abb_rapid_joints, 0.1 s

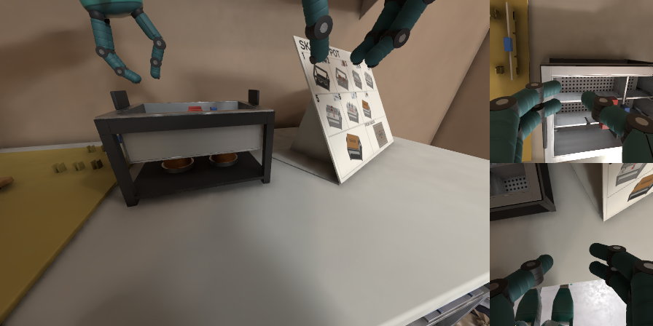R joints 114 75 -61 135 -77 94 -2, 375 -161 216, 20 0 -98, 0 -100 0, 40, tips 0 -29 145, 12 28 147, -12 28 147. L joints 114 55 -71 80 -80 86 -33, 596 113 203, 11 -17 -98, 8 -98 18, 22, tips 0 20 145, 12 -19 147, -12 -19 146. Torso joints 416. Base. Camera 191 -17 179, 89 -17 -43, -19 -98 0
T_ROB_R: MoveAbsJ [114.0,75.3,-61.3,135.5,-76.8,93.7,-2.3], vmax, fine, tool0;
T_ROB_R: g_MoveTo 39.9;
T_ROB_R: Set_thumb [0.0,-29.1,145.0];
T_ROB_R: Set_index [11.5,27.9,146.6];
T_ROB_R: Set_middle [-11.5,27.9,146.7];
T_ROB_L: MoveAbsJ [114.1,54.8,-71.3,80.0,-79.6,86.4,-33.0], vmax, fine, tool0;
T_ROB_L: g_MoveTo 21.8;
T_ROB_L: Set_thumb [0.0,19.8,145.1];
T_ROB_L: Set_index [11.5,-19.5,146.8];
T_ROB_L: Set_middle [-11.5,-18.8,146.3];
Set_torso [416.3];
Set_base [0.0,0.0,0.0];

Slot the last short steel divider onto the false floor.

T_ROB_R: g_MoveTo 39.8;
T_ROB_R: Set_thumb [0.0,-29.2,145.0];
T_ROB_R: Set_index [11.5,27.6,146.5];
T_ROB_R: Set_middle [-11.5,28.0,146.7];
T_ROB_L: MoveAbsJ [109.8,58.4,-70.4,76.8,-79.5,84.4,-41.4], vmax, fine, tool0;
T_ROB_L: g_MoveTo 22.1;
T_ROB_L: Set_thumb [0.0,19.1,145.1];
T_ROB_L: Set_index [11.5,-19.2,146.0];
T_ROB_L: Set_middle [-11.5,-18.7,146.4];
Set_base [0.0,0.2,0.0];
